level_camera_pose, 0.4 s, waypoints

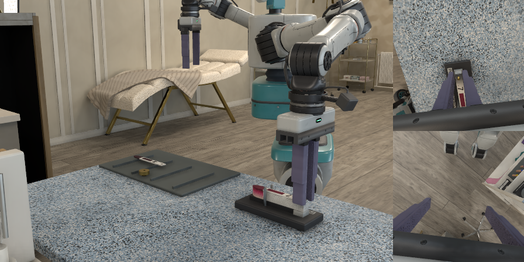R -21 153 1691, 0 100 0, -26 0 -97, 128. L 201 330 825, 0 100 0, -70 0 -72, 19. Camera 387, 0 23 97, 100 1 0
R495538673500600500474500403128 L550582456500600500430500428019

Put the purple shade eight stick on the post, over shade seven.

L550580456500600500430500429031
